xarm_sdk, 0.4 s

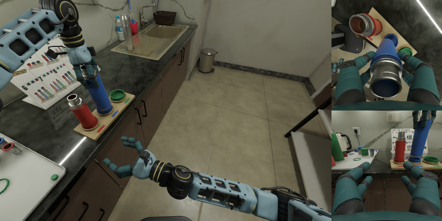R 341 153 937, 43 90 0, 90 -43 0, 69, tips 19 -42 131, 19 43 132, -19 42 131, -19 -43 132. L 586 274 1059, -2 -1 -100, 97 25 -2, 43, tips 19 29 130, 19 -31 131, -19 -31 131, -19 29 131. Base. Camera 134 -1 1366, 68 -2 -74, -3 -100 0
right.set_servo_cartesian([340.5, 152.9, 936.9, 23.9, -89.9, -139.5])
right.set_gripper_position(525)
right.move_thumb(18.6, -42.4, 131.2)
right.move_index(18.6, 42.7, 131.6)
right.move_middle(-18.6, 42.1, 131.4)
right.move_ring(-18.6, -42.7, 131.6)
left.set_servo_cartesian([586.1, 274.4, 1058.9, -179.0, 0.1, 104.7])
left.set_gripper_position(331)
left.move_thumb(19.1, 28.9, 130.2)
left.move_index(18.6, -30.7, 130.8)
left.move_middle(-18.6, -31.2, 130.9)
left.move_ring(-18.6, 29.3, 130.8)
base.move(0.0, 0.0, 0.0)

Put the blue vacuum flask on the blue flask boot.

right.set_servo_cartesian([340.0, 152.8, 937.1, 40.4, -89.8, -156.0])
right.set_gripper_position(524)
right.move_thumb(18.6, -42.2, 131.2)
right.move_index(18.6, 42.9, 131.6)
right.move_middle(-18.6, 43.0, 131.6)
right.move_ring(-18.6, -42.9, 131.6)
left.set_servo_cartesian([600.1, 287.4, 1051.8, -180.0, 0.1, 104.8])
left.set_gripper_position(218)
left.move_thumb(18.4, 11.6, 126.0)
left.move_index(18.6, 0.0, 120.8)
left.move_middle(-18.6, -2.2, 121.4)
left.move_ring(-18.6, -0.3, 120.3)
base.move(0.1, 0.0, 0.0)
